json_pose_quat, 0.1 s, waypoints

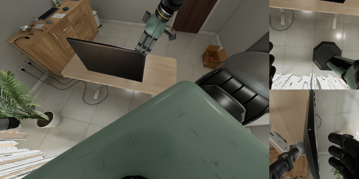R 428 -285 1338, 31 26 -91, -67 74 -2, 47, tips 0 -33 145, 23 32 146, 0 32 146, -23 32 146. L 272 172 1499, 29 -30 -91, -70 -71 1, 126, tips 0 76 145, 23 -74 147, 0 -74 147, -23 -74 147. Camera 106 -35 1636, 40 -25 -88, -53 -85 0
{"right": {"position": [0.428, -0.285, 1.338], "rotation": [0.197, -0.354, 0.912, 0.068], "gripper": 0.047, "thumb": [0.000, -0.033, 0.145], "index": [0.023, 0.032, 0.146], "middle": [0.000, 0.032, 0.146], "ring": [-0.023, 0.032, 0.146]}, "left": {"position": [0.272, 0.172, 1.499], "rotation": [0.087, 0.905, -0.370, 0.193], "gripper": 0.126, "thumb": [0.000, 0.076, 0.145], "index": [0.023, -0.074, 0.147], "middle": [0.000, -0.074, 0.147], "ring": [-0.023, -0.074, 0.147]}}

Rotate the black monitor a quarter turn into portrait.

{"right": {"position": [0.438, -0.283, 1.315], "rotation": [0.199, -0.354, 0.911, 0.066], "gripper": 0.048, "thumb": [0.000, -0.034, 0.145], "index": [0.023, 0.031, 0.147], "middle": [0.000, 0.031, 0.147], "ring": [-0.023, 0.031, 0.147]}}
